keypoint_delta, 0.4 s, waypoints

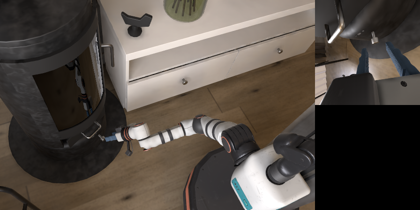R -109 1338 563, -74 67 7, 53 51 68, 46. Camera 1530, 8 87 49, 100 -10 0

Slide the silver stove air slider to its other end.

R489516503500500500500500499
